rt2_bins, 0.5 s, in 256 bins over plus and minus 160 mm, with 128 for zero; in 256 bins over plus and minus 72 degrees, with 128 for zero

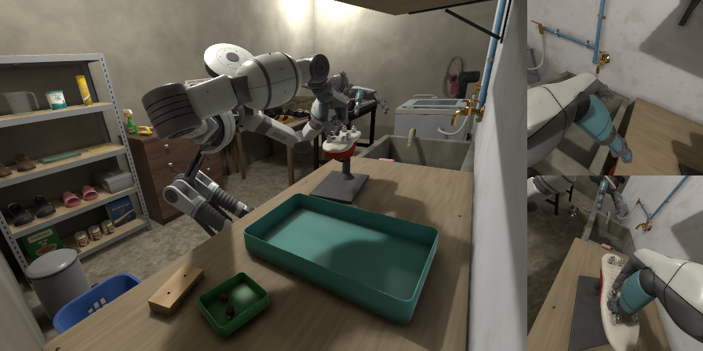R 625 -239 226, 1 0 -100, 68 73 0, 11, tips 21 36 153, 23 81 155, 9 54 93. L 797 208 222, 19 -71 -68, -97 -23 -3, 119, tips 21 13 152, 30 -130 154, 6 -130 154. Camera 648 -1241 467, -27 89 -37, 96 25 -8

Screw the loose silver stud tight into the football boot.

0 128 128 126 128 127 148 250 129 131 128 128 122 128 128 128 128 128 128 128 128 128 128 0 128 128 128 128 128 128 128 128 128
